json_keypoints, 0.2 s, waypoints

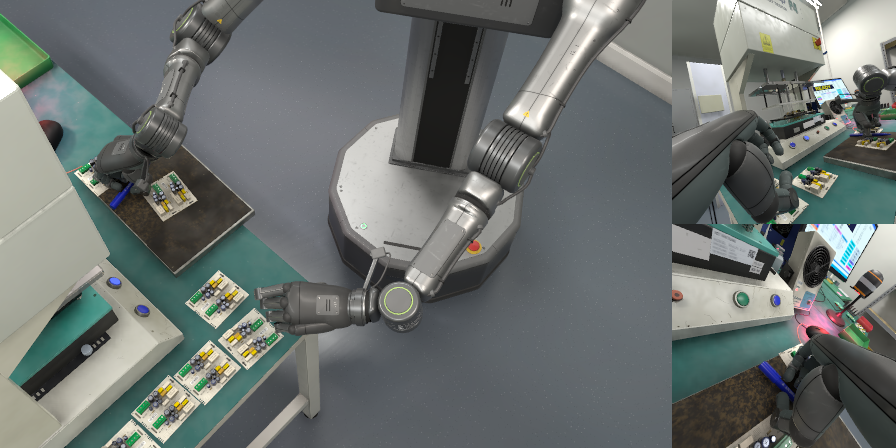R 503 -632 17, 0 0 -100, -4 -100 0, 8, tips 21 37 128, 21 75 129, 7 52 88, -12 48 79, -25 46 71. L 713 -256 104, -16 -71 -69, -41 68 -60, 14, tips 20 -33 128, 21 -79 129, 7 -52 89, -12 -48 79, -26 -47 71. Camera 1240 -37 1329, -49 -10 -86, -21 98 1
{"right": {"points": [503.0, -631.6, 136.7, 503.2, -617.3, 16.7, 502.0, -645.8, 16.7], "thumb": [20.7, 36.9, 127.7], "index": [21.2, 74.5, 129.0], "middle": [7.4, 51.8, 88.5], "ring": [-11.6, 47.8, 78.9], "little": [-25.3, 46.4, 71.2]}, "left": {"points": [733.0, -170.9, 186.9, 706.2, -243.9, 93.9, 720.3, -267.4, 114.6], "thumb": [20.0, -33.2, 127.7], "index": [20.8, -79.3, 129.4], "middle": [7.2, -51.6, 88.7], "ring": [-11.8, -47.9, 78.7], "little": [-25.8, -46.9, 71.0]}}

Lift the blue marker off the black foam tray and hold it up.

{"right": {"points": [501.6, -631.3, 130.7, 501.9, -616.9, 10.7, 500.7, -645.4, 10.7], "thumb": [20.8, 36.8, 127.7], "index": [21.1, 75.4, 129.7], "middle": [7.4, 52.3, 88.5], "ring": [-12.2, 47.8, 78.9], "little": [-25.0, 46.8, 71.1]}, "left": {"points": [732.4, -170.9, 187.4, 705.6, -243.9, 94.3, 719.7, -267.4, 115.1], "thumb": [20.0, -32.3, 127.6], "index": [20.7, -79.4, 129.4], "middle": [7.2, -52.0, 88.6], "ring": [-11.8, -47.8, 78.4], "little": [-25.5, -46.9, 71.2]}}
